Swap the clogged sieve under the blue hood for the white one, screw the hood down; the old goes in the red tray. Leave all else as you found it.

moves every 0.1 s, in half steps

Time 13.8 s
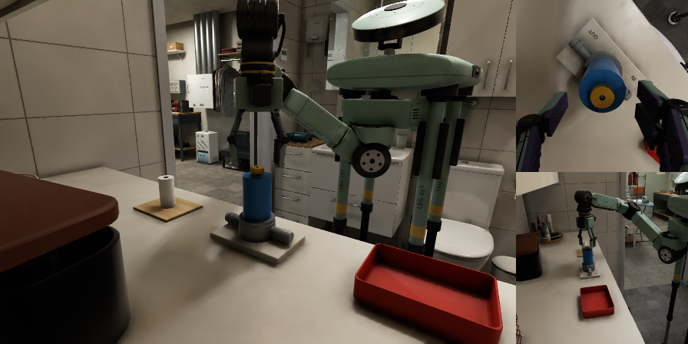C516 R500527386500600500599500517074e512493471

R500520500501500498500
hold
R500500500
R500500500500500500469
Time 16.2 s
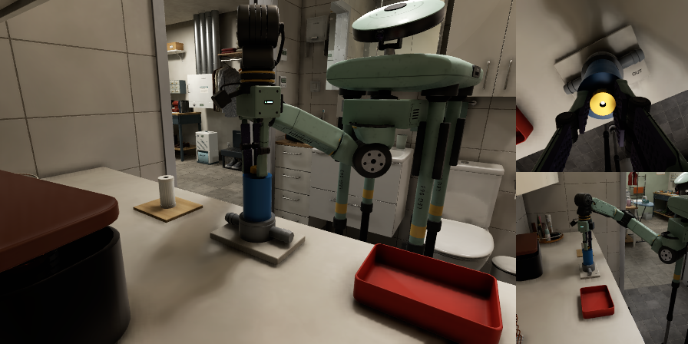C516 R500530385500600500454500589025e505506468

R499498502500386500500e500500500
R499498502500388500500e497506496
R497498501500384500500e500502500
R497498501500386500500e500500500
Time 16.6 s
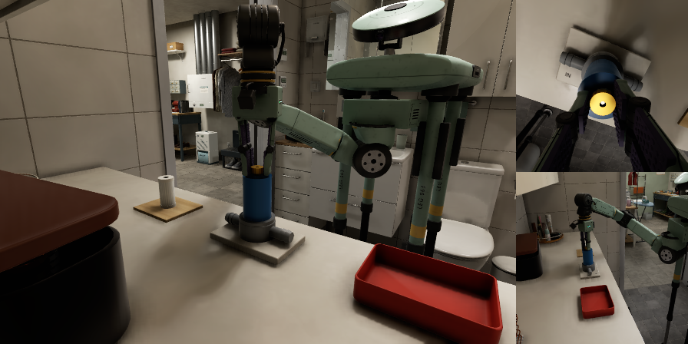C516 R500530385500600500403500525025e504507467

R497498501500386500500e501496503
R497498501500388500500e500500500
R498498499500386500500e502496501
R498498499500386500500e500500500
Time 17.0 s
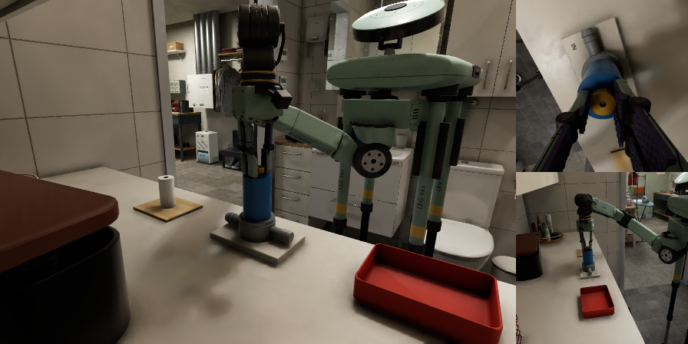C516 R500530386500600500423500437025e504507468

R498498499498388499500e502496501
R498498499500388500500e500502500
R498498499500384500500e502496501
R498498499500384500500e501500498
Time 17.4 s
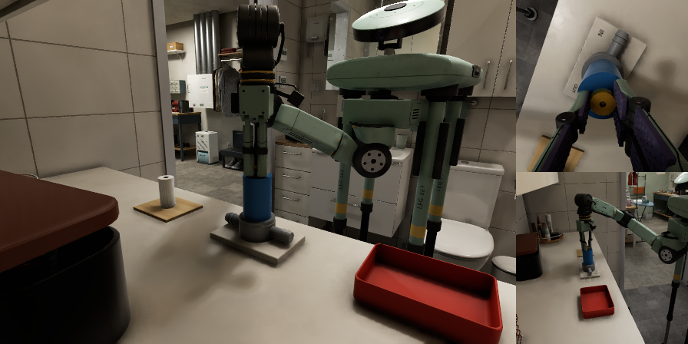C516 R500530386500600500495500400025e504507468

R498498499500388500500e502496501
R499498497500388500500e501500498
R499498497500386500500e502496501
R501498498498386499500
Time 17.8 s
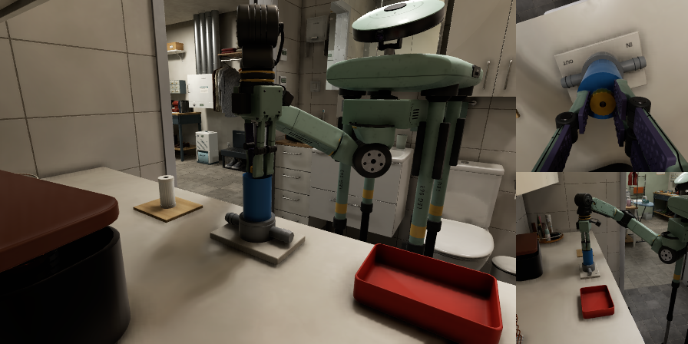C516 R500530386500600500570500428025e505506468

R501498498498394499500
R501498498500434500500
R501498498500474500500
hold
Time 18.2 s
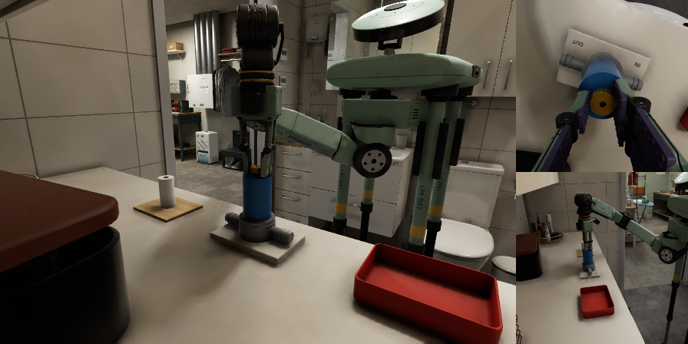C516 R500530386500600500596500472025e503510466

hold
R500498500500546500511e508482511
R501498498500592500500
R501498498500614500500
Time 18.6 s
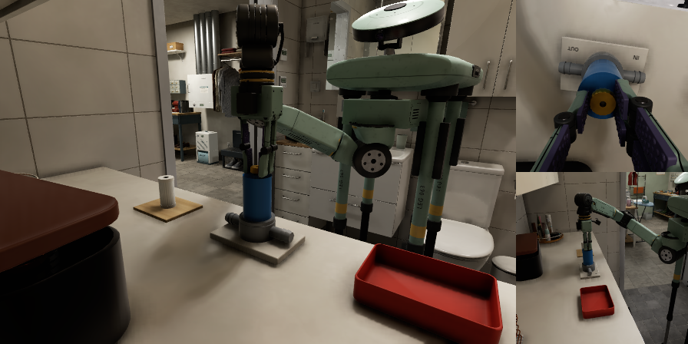C516 R500530386500600500582500443030e504507467

R500500500500616500500
R499502502500614500500e521462517
R500500500500612500500
R500498500500614500500e513476509
